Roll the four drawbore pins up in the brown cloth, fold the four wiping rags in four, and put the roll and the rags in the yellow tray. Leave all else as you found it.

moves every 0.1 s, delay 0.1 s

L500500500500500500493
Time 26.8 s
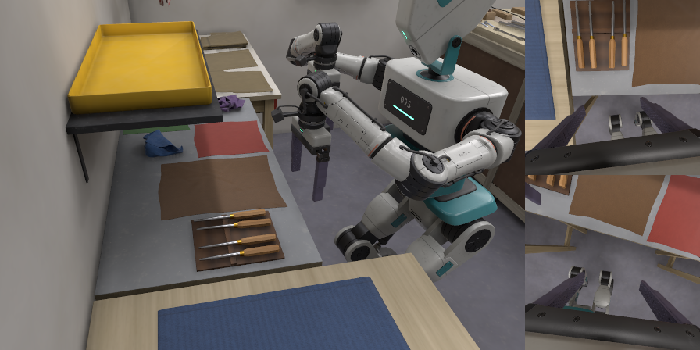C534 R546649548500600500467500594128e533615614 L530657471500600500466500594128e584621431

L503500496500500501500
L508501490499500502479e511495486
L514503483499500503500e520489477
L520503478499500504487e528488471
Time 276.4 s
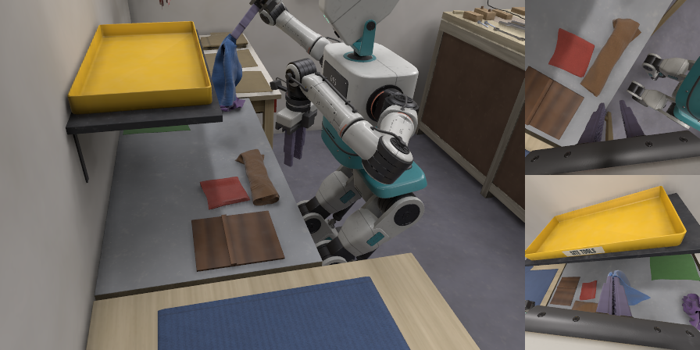C534 R477594582440569459480537591003e509593669 L523657500498600509561494579034e568618440

hold
hold
hold
hold
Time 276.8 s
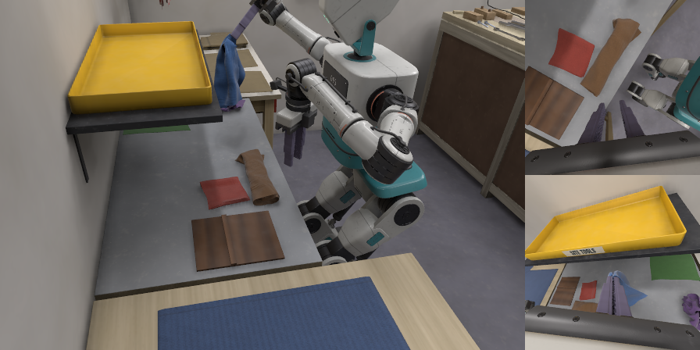C534 R477595582440569459480537591003e509593669 L523657500498600509561494579034e568618440

hold
hold
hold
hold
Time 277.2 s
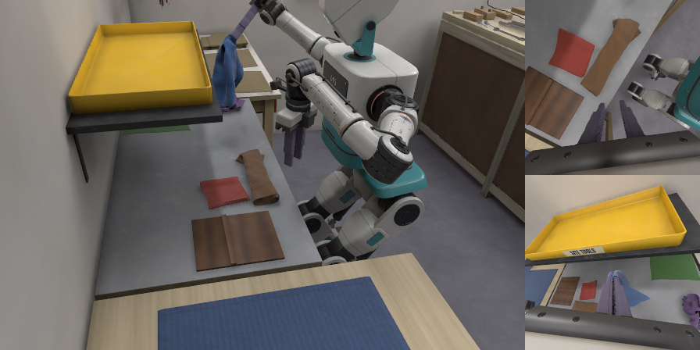C534 R477595582440569459480537591003e509593669 L523657500498600509561494579034e568618440

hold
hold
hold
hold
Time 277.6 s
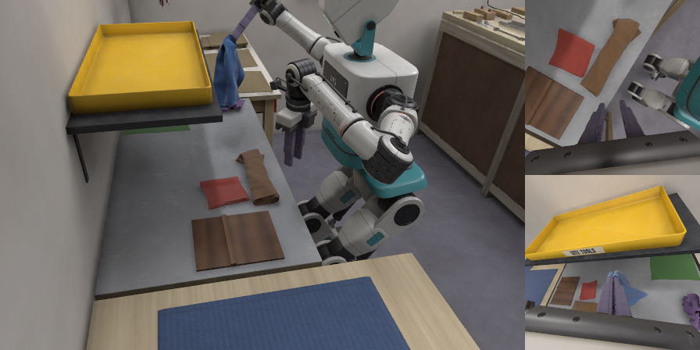C534 R477595582440569459480537591003e509593669 L523657500498600509561494579034e568618440

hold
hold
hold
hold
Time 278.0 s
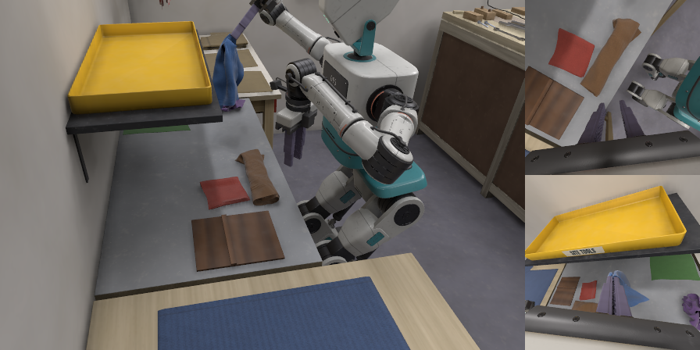C534 R477595582440569459480537591003e509593669 L523657500498600509561494579034e568618440

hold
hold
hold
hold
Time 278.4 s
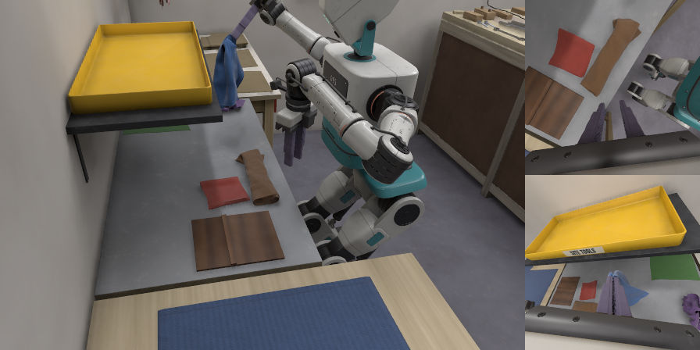C534 R477595582440569459480537591003e509593669 L523657500498600509561494579034e568618440

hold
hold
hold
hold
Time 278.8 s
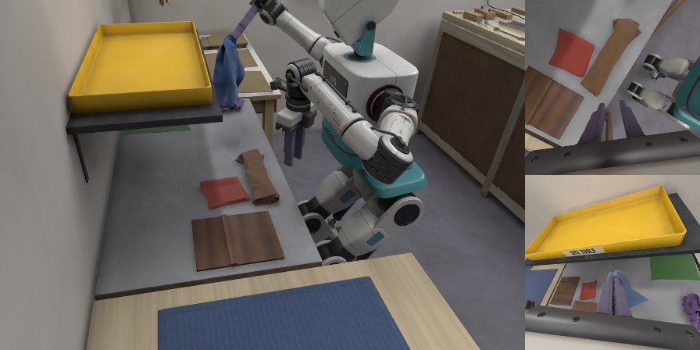C534 R477595582440569459480537591003e509593669 L523657500498600509561494579034e568618440

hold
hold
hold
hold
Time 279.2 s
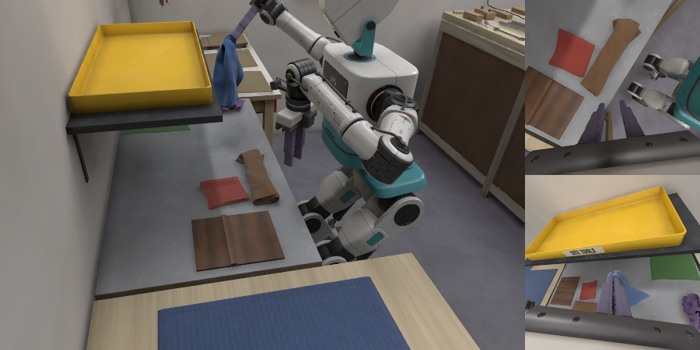C534 R477595582440569459480537591003e509593669 L523657500498600509561494579034e568618440

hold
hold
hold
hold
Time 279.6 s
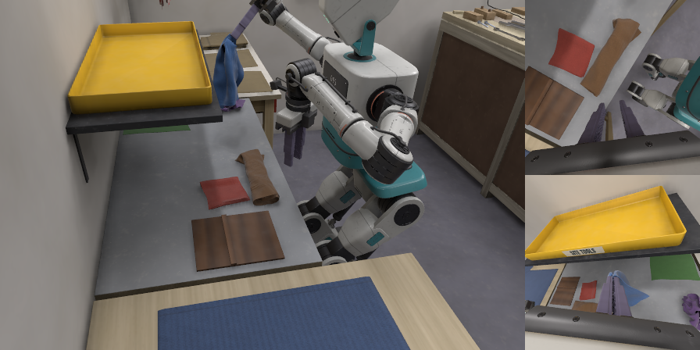C534 R477595582440569459480537591003e509593669 L523657500498600509561494579034e568618440

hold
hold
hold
L492499507502500503503
L483499516504500506505
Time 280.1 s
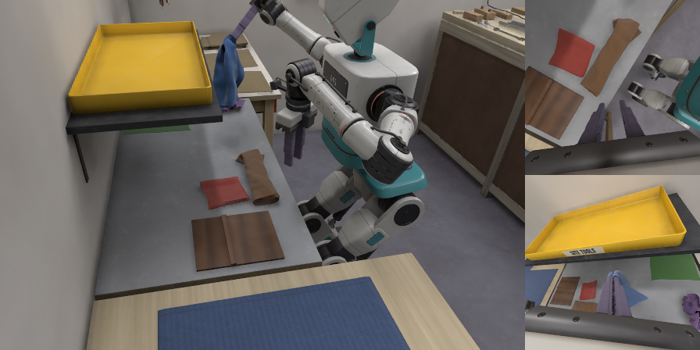C534 R477595582440569459480537591003e509593669 L523657500498600509561494579034e568618440

L474500524506500509500
L469500529508500511507
L468499531508500512500
L469499531508500513503
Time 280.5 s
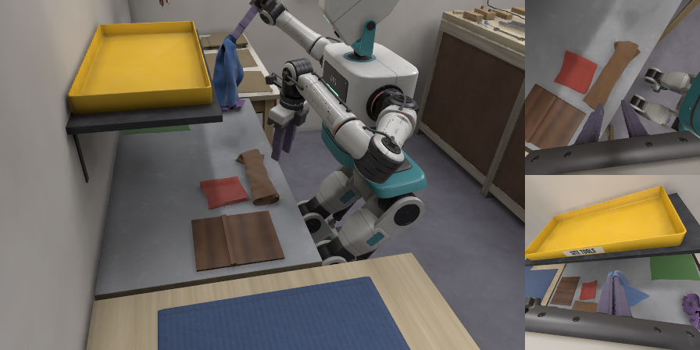C534 R477595582440569459480537591003e509593669 L514657508488598515562495578041e564619442

L471499532509500513500
L473498532509501513503e493505503
L475498532509501513500e494504503
Re502498502 L477497532509500513500
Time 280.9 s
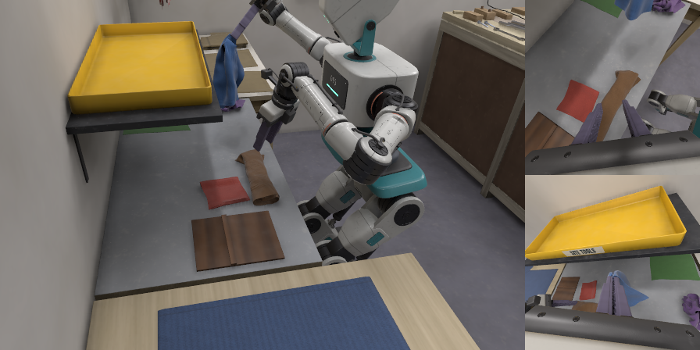C534 R477595582440569459480537591003e509593669 L501657522471592527563497578047e558621444

L480497532509500513500
L484497533509500514504
L487498533509500514500
L489498532510499513500
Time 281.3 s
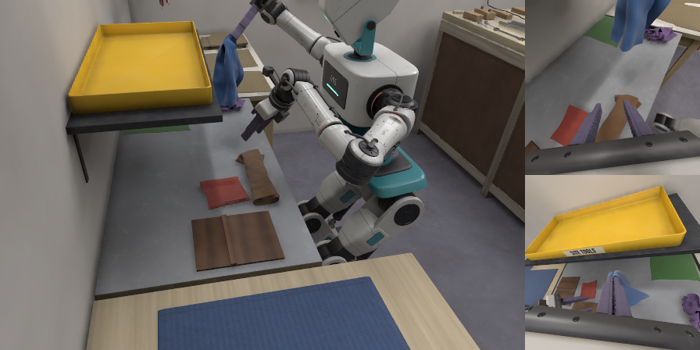C534 R477594582440569459480537591003e509593670 L491655538452579540564500577051e555624446

L490497532511499513500
L491497532511499514500
L491497532511498514500
L492496531511498514503
